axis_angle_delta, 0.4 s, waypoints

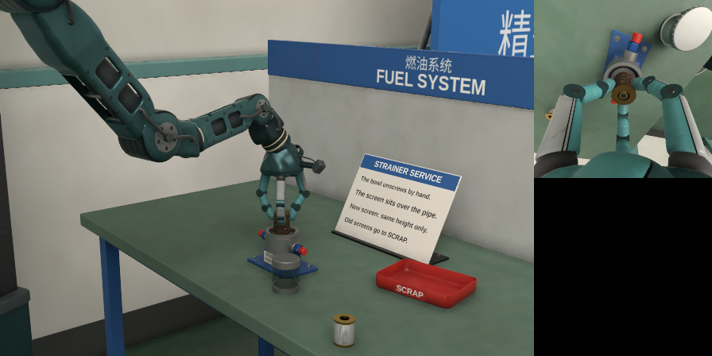R 604 -159 118, 0 0 -100, -80 60 0, 30, tips 0 -22 153, 21 12 152, -20 12 152. Base. Camera -676 -798 567, 86 45 -25, 47 -88 0

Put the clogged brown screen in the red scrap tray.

position: 0.0 0.0 5.3; rotation: -0.02 -0.99 0.12 0.1; gripper: 1.5; thumb: 0.0 0.9 -0.4; index: -1.2 -0.7 -0.5; middle: 0.9 -0.5 -0.4
base: 0.0 0.0 0.0
